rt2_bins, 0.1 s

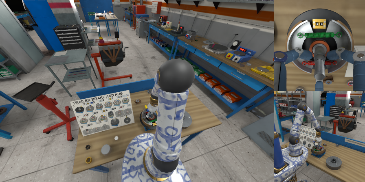R 362 -89 940, 1 0 -100, 49 87 0, 35, tips 0 -25 133, 22 13 133, -23 13 134. Base. Head -15 46. Camera 18 130 1615, 67 -18 -72, -26 -97 0

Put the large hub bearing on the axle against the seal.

0 128 128 129 128 128 128 193 128 128 128 128 128 128 128 128 128 128 128 128 128 128
